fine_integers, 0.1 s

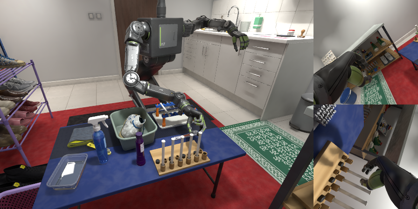R 583 -232 129, 59 -71 -39, 76 65 -6, 21, tips 15 29 125, 24 65 126, 6 65 126, -10 41 66, -22 39 59. L 394 411 446, 36 -14 -92, -85 35 -39, 30, tips 15 -24 124, 21 -69 126, 4 -70 125, -13 -71 121, -27 -72 110. Base. Camera 980 -777 631, -70 54 -47, 61 79 0
58327,-23158,12937,8058,18517,-6114,2068,1460,2890,12469,2382,6456,12573,646,6460,12556,-1002,4064,6566,-2162,3942,5917,39377,41148,44616,-16058,23827,-4722,3035,1531,-2444,12423,2099,-6949,12561,401,-7009,12547,-1265,-7073,12128,-2733,-7229,10951,0,0,0

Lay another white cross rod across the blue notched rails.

61198,-23890,11380,7843,17098,-6126,2053,1460,2898,12470,2378,6526,12582,644,6489,12556,-1008,4064,6548,-2091,3953,5855,39360,41142,44625,-16055,23832,-4730,3062,1542,-2418,12428,2097,-6965,12564,402,-7025,12553,-1262,-7077,12125,-2739,-7243,10951,7,6,0
